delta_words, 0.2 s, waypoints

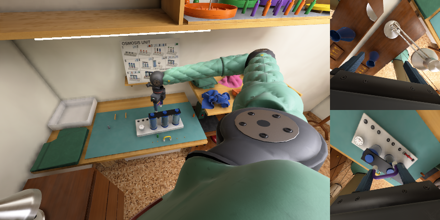R -40 597 605, 1 100 -3, 46 3 89, 66. L -643 325 -114, 0 100 0, 73 0 68, 110. Base. Head -43 46. Camera 839, 0 73 69, 100 0 0

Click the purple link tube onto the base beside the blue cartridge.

R left 28 down 5 away 19 tipnear 1 cw 26 tipright 2 close 9 L right 0 B500500500 E501500
